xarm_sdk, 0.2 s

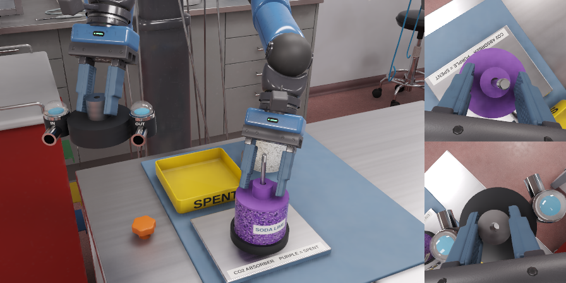R 558 -341 263, 41 -32 -86, -62 -78 0, 35. L 688 -111 128, 37 -40 -84, -73 -68 0, 51. Base. Camera 1210 -449 555, -79 37 -49, 42 91 0
right.set_servo_cartesian([558.1, -341.1, 263.3, -179.8, -31.2, -38.4])
right.set_gripper_position(316)
left.set_servo_cartesian([687.9, -110.7, 128.0, 180.0, -32.9, -47.1])
left.set_gripper_position(461)
base.move(0.0, 0.0, 0.0)

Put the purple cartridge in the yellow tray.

right.set_servo_cartesian([557.2, -340.2, 265.2, -179.8, -31.3, -38.4])
right.set_gripper_position(214)
left.set_servo_cartesian([687.0, -110.3, 128.4, 180.0, -33.0, -47.0])
left.set_gripper_position(172)
base.move(-0.2, 0.1, 0.0)
